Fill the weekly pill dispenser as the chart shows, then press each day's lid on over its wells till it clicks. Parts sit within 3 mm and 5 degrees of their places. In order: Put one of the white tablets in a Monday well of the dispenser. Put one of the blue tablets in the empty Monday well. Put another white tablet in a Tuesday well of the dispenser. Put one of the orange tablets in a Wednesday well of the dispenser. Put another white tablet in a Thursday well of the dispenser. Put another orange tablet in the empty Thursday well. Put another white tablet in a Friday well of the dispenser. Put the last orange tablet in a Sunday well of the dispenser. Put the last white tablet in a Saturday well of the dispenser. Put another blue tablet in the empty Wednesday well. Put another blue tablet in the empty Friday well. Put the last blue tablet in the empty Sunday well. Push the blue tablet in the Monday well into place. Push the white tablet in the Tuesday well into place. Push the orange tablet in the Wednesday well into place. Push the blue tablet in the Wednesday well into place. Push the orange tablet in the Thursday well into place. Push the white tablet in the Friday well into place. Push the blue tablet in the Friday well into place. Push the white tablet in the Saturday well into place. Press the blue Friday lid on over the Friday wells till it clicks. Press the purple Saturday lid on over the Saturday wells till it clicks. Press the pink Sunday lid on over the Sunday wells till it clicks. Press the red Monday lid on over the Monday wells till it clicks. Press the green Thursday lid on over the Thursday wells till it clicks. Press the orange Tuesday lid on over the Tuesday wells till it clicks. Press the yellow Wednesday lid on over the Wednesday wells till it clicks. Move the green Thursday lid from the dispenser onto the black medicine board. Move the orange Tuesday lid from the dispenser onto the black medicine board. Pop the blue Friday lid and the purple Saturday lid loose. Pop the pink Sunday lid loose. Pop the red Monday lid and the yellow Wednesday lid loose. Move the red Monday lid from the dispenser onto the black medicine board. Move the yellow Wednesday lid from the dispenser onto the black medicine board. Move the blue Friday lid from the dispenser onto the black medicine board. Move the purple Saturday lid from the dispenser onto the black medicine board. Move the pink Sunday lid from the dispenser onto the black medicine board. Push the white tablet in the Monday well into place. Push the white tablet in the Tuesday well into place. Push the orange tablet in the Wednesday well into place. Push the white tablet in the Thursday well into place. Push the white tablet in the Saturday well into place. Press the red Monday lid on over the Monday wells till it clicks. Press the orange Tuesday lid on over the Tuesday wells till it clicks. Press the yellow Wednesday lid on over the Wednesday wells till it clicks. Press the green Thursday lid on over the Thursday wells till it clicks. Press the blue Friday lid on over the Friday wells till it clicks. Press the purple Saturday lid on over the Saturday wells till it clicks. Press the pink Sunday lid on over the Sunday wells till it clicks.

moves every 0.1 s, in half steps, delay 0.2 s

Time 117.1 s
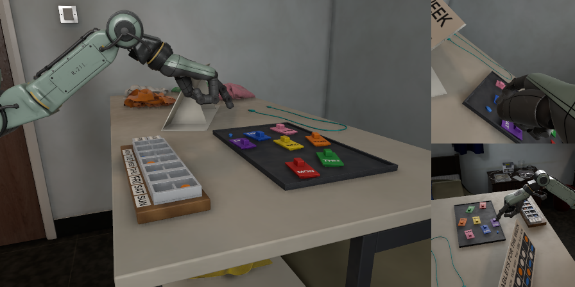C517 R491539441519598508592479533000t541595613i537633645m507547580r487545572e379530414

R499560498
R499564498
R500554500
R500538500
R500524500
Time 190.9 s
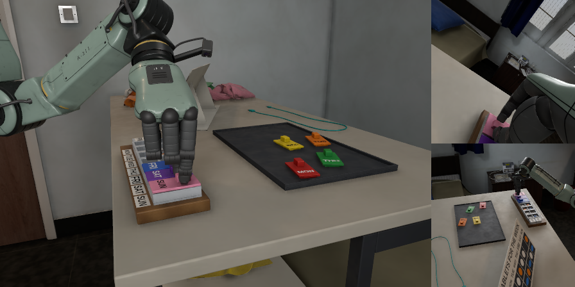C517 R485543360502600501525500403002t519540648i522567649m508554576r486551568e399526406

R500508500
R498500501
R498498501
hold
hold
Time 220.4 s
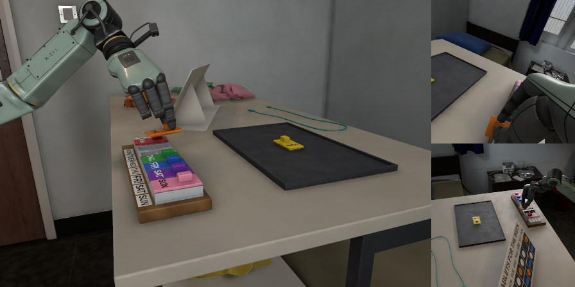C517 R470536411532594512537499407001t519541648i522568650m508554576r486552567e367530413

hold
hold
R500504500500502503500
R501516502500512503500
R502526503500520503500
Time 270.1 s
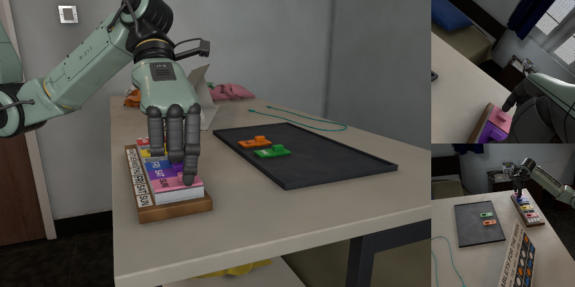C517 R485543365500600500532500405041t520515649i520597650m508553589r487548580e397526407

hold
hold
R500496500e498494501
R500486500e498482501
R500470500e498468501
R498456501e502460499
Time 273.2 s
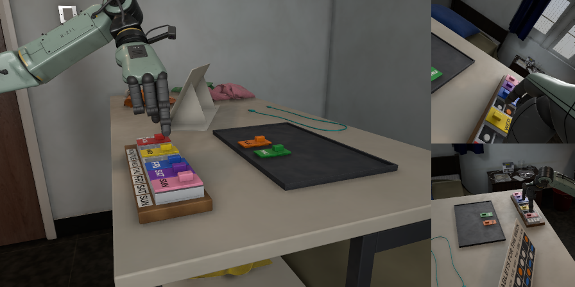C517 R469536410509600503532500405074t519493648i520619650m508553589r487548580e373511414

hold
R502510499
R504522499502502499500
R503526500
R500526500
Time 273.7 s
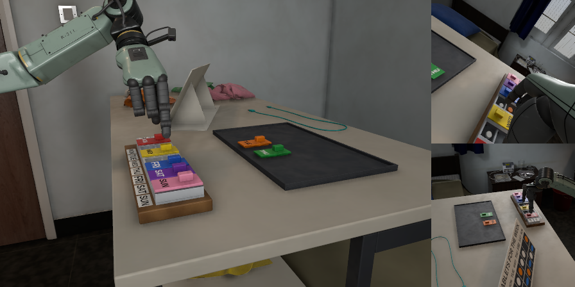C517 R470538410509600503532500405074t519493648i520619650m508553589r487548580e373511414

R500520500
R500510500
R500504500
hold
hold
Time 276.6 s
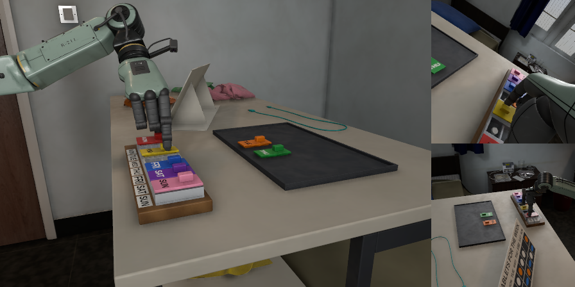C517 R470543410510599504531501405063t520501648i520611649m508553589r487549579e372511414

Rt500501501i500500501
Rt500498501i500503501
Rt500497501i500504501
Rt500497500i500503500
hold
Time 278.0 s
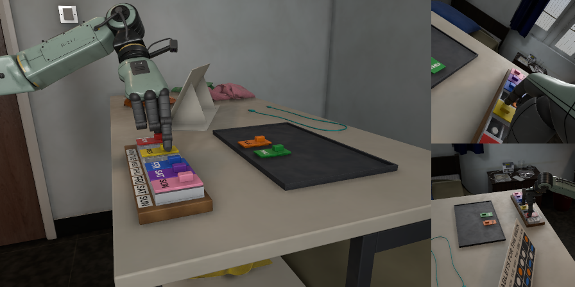C517 R470542410510599504531501405069t519496649i519616650m508553589r487549579e372511414

R500474500
hold
hold
hold
R500488500498484501500t500502500i500499500
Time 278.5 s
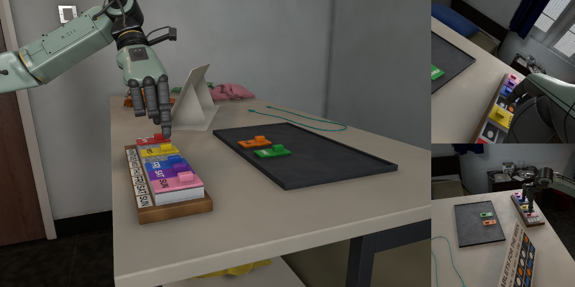C517 R470536410510599504531501405069t519496649i519616650m508553589r487549579e374511414

R500476500498468501500t500505500i500495500
R498476501498464501500t500508500i500492500
R498482501498464501500t500510500i500490500
R500484503500462503500t500510500i500490500
R501484504500462503500t500510500i500490500
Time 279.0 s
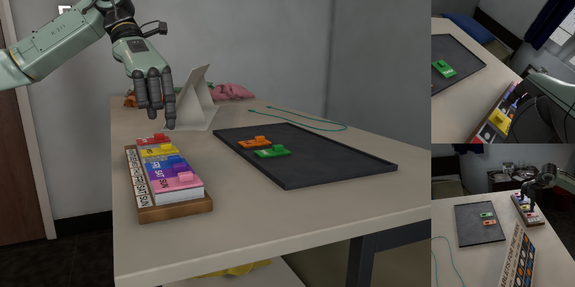C517 R470532410507600505555500416057t520504649i519608650m508553589r487549579e370511413

R499484506498464501500t500510500i500490500
R498484504497464500500t500509500i500490500
R497486510498464501500t500509500i500490500
R497492512498464501500t500509500i500489500
R495498514498462501500t500509500i500494500
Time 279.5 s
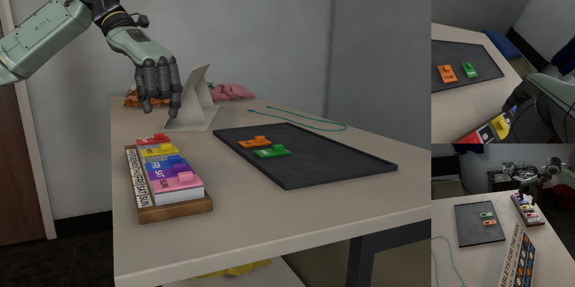C517 R469527412503600505583500444032t520520649i519590650m508553589r487549579e366511412

R495504514498462501500t500504500i500494500
R495508514500464500500t501508498i502488497m500500499r500500499
R495512514500464500500t500500499i500497500m499500500r500500501
R497512512497464500500t500502500
R497514510497464500500t500509499i501492499m500500499r500500499
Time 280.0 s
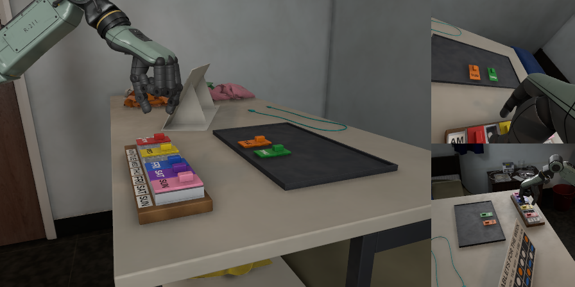C517 R468529416501600504596500473017t520530648i521578649m508553589r487549579e361511412

R497514510498464501500t500499501i500501500m500500501r500500499
R497514510500464500500t499500500i500501500m500500501
R497514510499464498500t500496501i499507501r500500501
R496514508497464500500t500499500
R496514508497462500500
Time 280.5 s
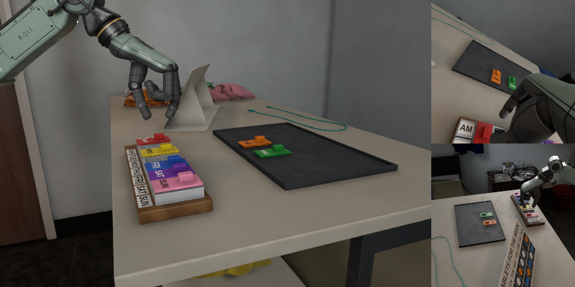C517 R467532419500600501600500508017t519530649i521581650m508553590r487549579e360511413

R496514508499466498500
R499508506500480500500
hold
R500500500
R500500500500500500500
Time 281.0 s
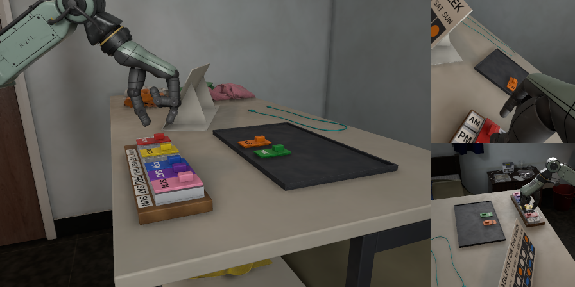C517 R467535420500600500595500532019t519530649i520582650m508553590r487549580e361511414

hold
R500502500
R498514497
R498528494
R499532496
R499528498
R500520500
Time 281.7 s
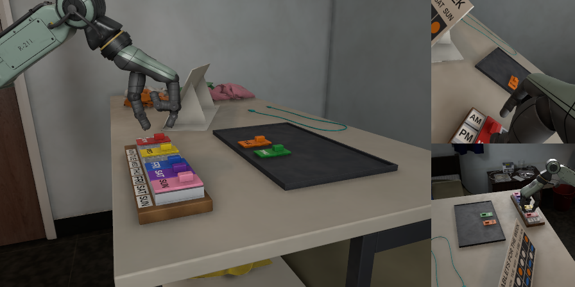C517 R467539419500600500595500532019t519530649i520582650m508553590r487549580e359511414

R500510500
R500504500
hold
hold
hold
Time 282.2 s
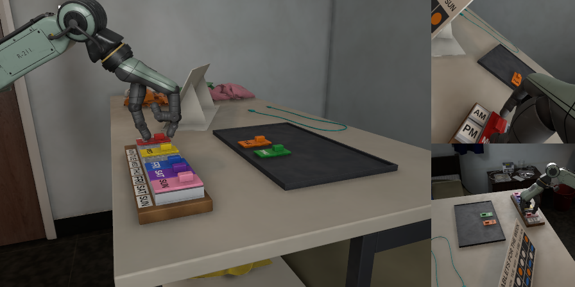C517 R467543419500600500595500532019t520530649i520582650m508553590r487549580e358511414

Ri500499500
Rt500504500i500496500
Rt500505500i500494500
Ri500494500
Rt500504500i501494500
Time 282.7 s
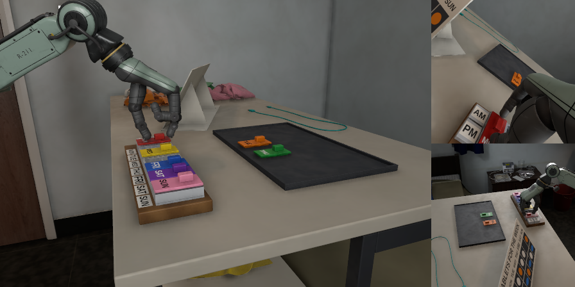C517 R467543419500600500595500532015t520532649i520579650m508553590r487549580e358511414

Rt500504500i500499500
Rt500504500
Rt500504500
Rt500502499i501495499
Rt500506498i501490497m500500497r500500498
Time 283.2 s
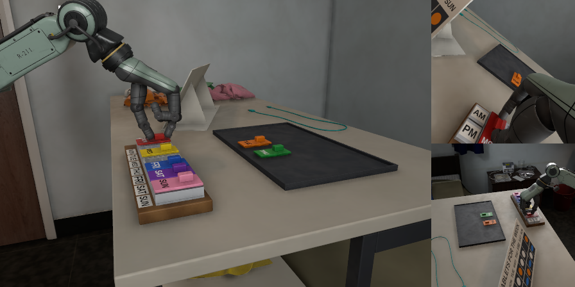C517 R467543419500600500595500532009t520537649i521577651m508553590r487549580e358511414

Ri501491498m500499496r500500496
R500494500i501492498
R500482500t500507498i501492498m500500496r500500496
R513474507t501508498i502491498m500500496r500500497
R534470517t501509498i501491498m500500496r500501497
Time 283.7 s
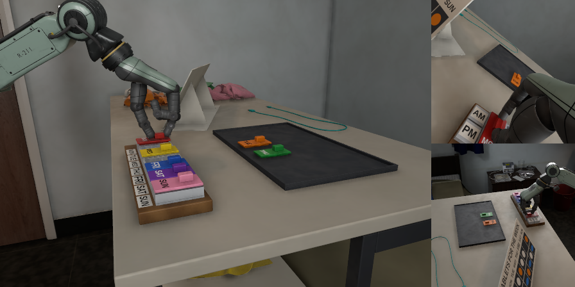C517 R467541419500600500595500532007t519537648i521574650m508552586r487549576e358511414

R558472529t501510497i501490497m500500496r500501497
R578476538t501512497i501488497
R587482544t501513497i502487496m500501497r500501497
R588486545t501514496i502486496m500501497
R588492545t502515496m500501497r500501498
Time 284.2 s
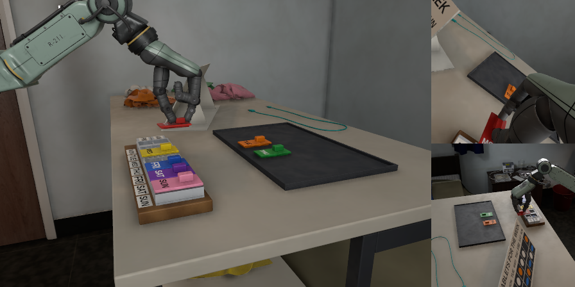C517 R486534429499600500595501532007t519538648i521573650m508553579r486550570e378511413

R591498546i502485495r500501498
R591506546
R590514544
R582524540
R568534536
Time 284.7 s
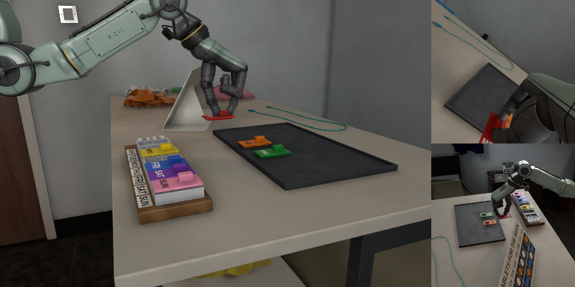C517 R508535440499600499595501532007t519538648i521573650m508554577r486551568e401506417

R550538525m500500499r500501499
R531536514
R515526506
hold
hold
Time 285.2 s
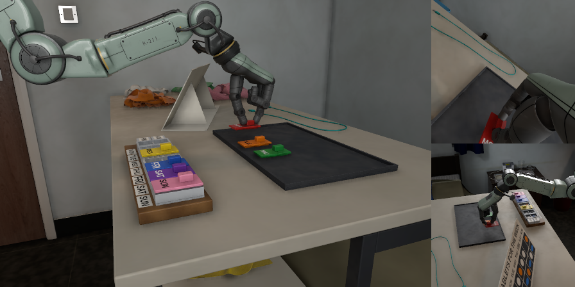C517 R521544446499600500595501532007t519538648i521573650m508554576r486552567e411502419

hold
hold
R499514498
R499526498
R499524498502498499500
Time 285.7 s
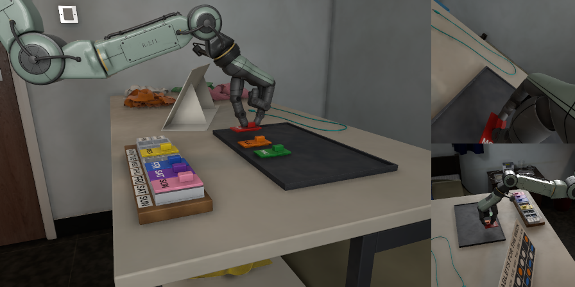C517 R521546446500600500595500532007t519538648i521573650m508554576r486552567e410503419

R499516498
R500510500
R500506500
hold
hold
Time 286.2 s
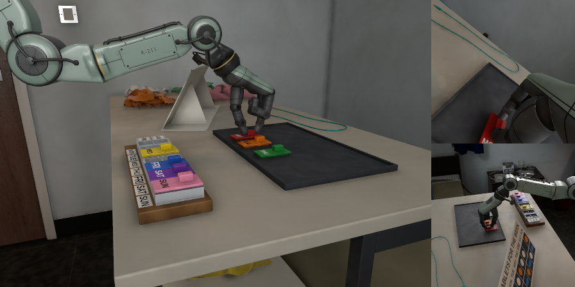C517 R521549446500600500595500532007t519538648i521573650m508554576r486552567e409503419

hold
Rt501508498i501493498
Rt500499500i500499500
R500502500i500501500
hold
Rt500500499i500501500
Rt500499500i500501500
Rt500495500i499505500m500500501r500500501
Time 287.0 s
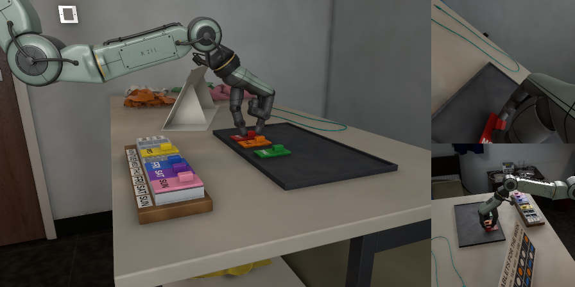C517 R521549446500600501595499532010t519536648i521575650m508554576r486552567e409503419

Rt501492500i499508499m500501504r500498505
Rt500495500m500499508r500499506
Ri499503500m500499505r500499506
Rm500499507r500499506
Ri500499500m500499506r500498505
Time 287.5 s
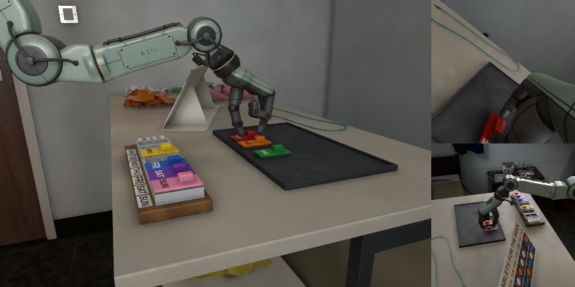C517 R521550446500600501595500532020t519529648i520583650m508553583r486551573e409503419

Rm500499505r500498505
Rm500500503
R500492500
R500482500
R490474490
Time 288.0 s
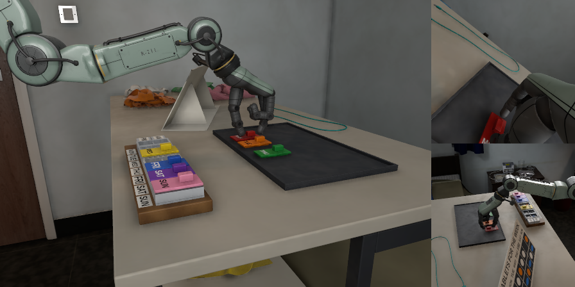C517 R521549446500600501595499532019t519529648i520582650m508552589r487548580e409503419

R472468474
R453468456
R441468440
R430470430498500501500
R426474428
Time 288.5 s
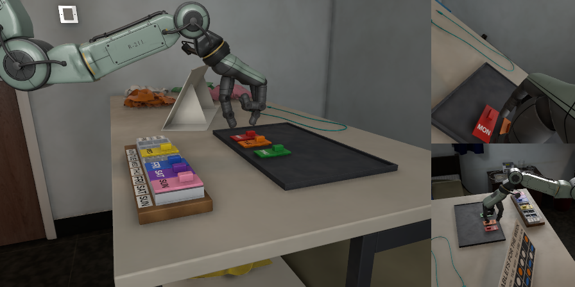C517 R511541437501600501595499532019t519529648i520582650m508552589r487548580e401506415

R426478428
R426482428
R425484427
R424488425
R426492428
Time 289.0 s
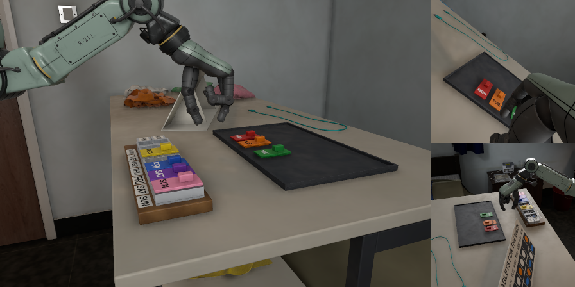C517 R491534417501600500595499532019t519529648i520582650m508552589r487548580e384510411

R434498435
R447504448
R462512461
R479512476
R491506492
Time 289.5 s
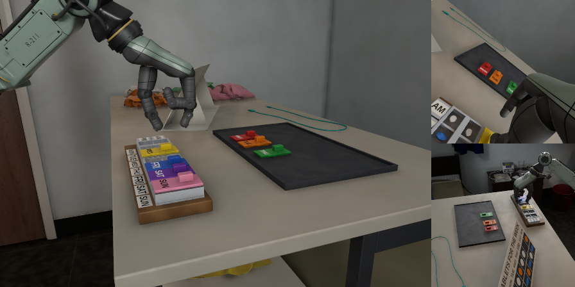C517 R474535401501600500595499532019t519529648i520582650m508552589r487548580e372511412

hold
hold
R500514497500502503500
R501530494
R499532496
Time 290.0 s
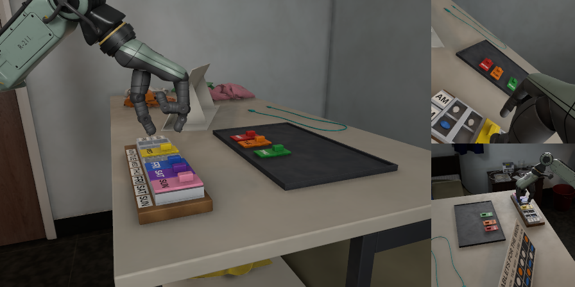C517 R473536400500600500595500532019t519529648i520582650m508552589r487548580e371511412

R499526498
R500518500
R500512500
hold
hold
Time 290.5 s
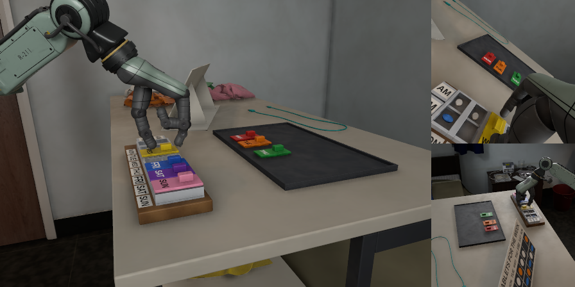C517 R473543400499600500595501532019t519529648i520582650m508552589r487548580e370511413

R500500500t500501500
hold
Ri500499500
Rt500504500i500496500
hold
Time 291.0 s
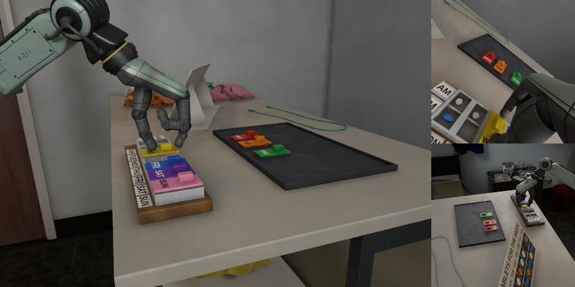C517 R473543399499600500595501532019t519530648i520582650m508552589r487548580e370511413

Rt500504500i500495500
Rt500504500i500495500
Ri501495500
Rt500504500i500501500
Rt500504500
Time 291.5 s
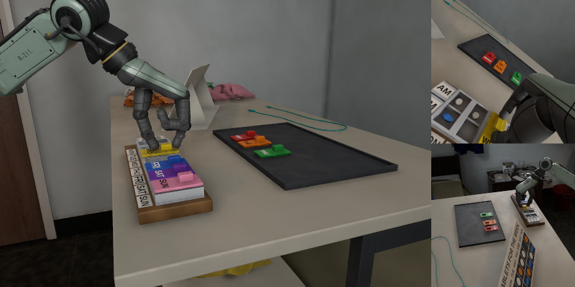C517 R473543399499600500595501532011t519535648i521577650m508552589r487548580e370511413

Rt500504500
Rt500504500
Rt500502499i500497499
Rt501507498i501491498m500500498r500500498
Rt501513496i502486496m500500496r500500496
Rt501514496i502486496
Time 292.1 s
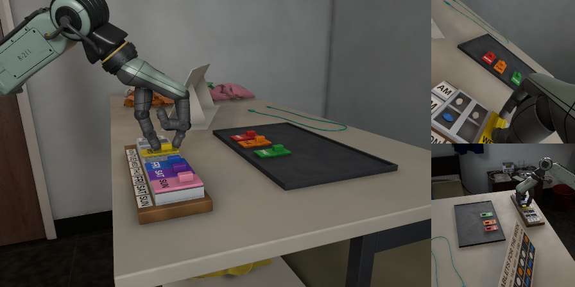C517 R473543399499600500595501532008t519538649i521578650m508552589r487548580e370511413

R500498500t501514496m500500496r500500496
R500490500m500500496r500500497
R506478501m500500496r500500497
R526472500m500500496r500501497
R550470502
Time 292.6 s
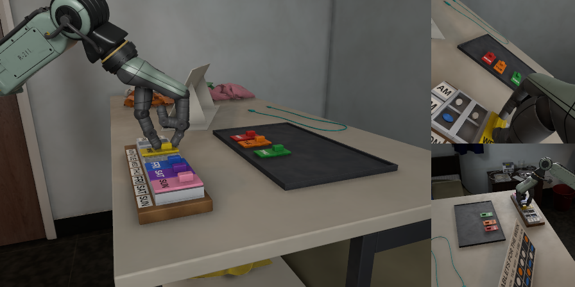C517 R473541399499600500595501531006t519539648i521575649m508553583r487548574e371511412

R575472502t502514496m500500496r500501497
R592478502
R602484501m500501497r500501497
R604488503
R604492503500500497500
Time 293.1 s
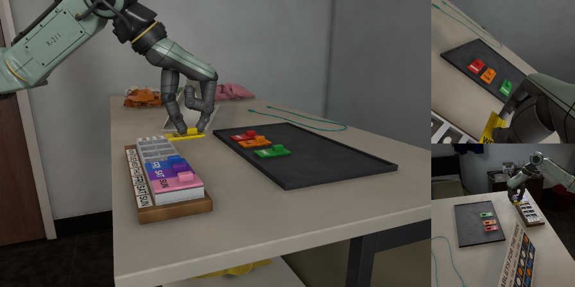C517 R492534400499600500595501532006t519539648i521575649m508553578r487550570e392509407

R604500503m500500499r500501499
R602510501
R600518501
R588528502
R572536502
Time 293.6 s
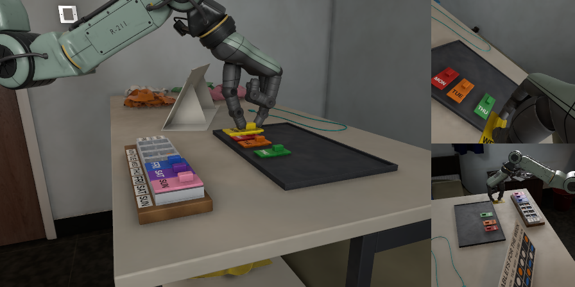C517 R521535400498600500595501532006t519539648i521575649m508554576r486551568e416500403

R548538500
R528534501
R512522499
hold
hold
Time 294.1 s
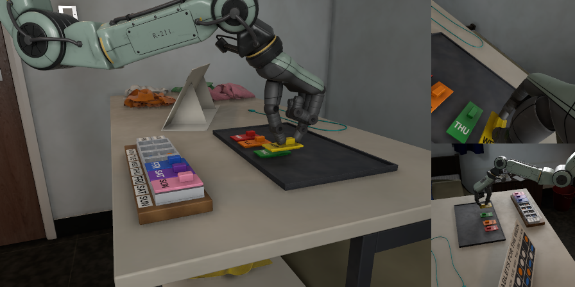C517 R536543401499600500595501532006t519539648i521575649m508554576r486551568e425494402

R498500501
R500502500
R500514500
R500526500499500498500
R500524503
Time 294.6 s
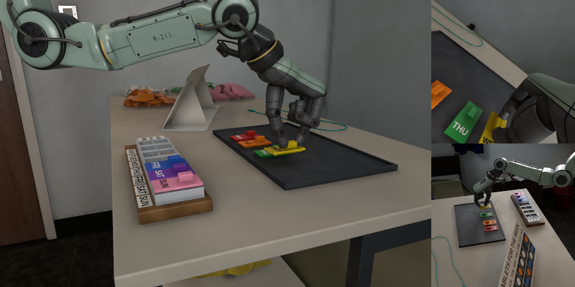C517 R536545400500600500595500532006t519539648i521575649m508554576r486551568e425494402

R501516502
R500510500
hold
R499502498
R500500500
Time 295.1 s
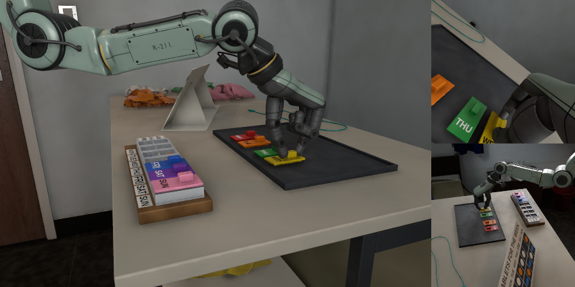C517 R536549401500600500595500532006t519539648i521575649m508554576r486551568e424495402

hold
hold
Rt502510497i502491498
R500500500t501504499i501497499
Rt500499500i500501500
hold
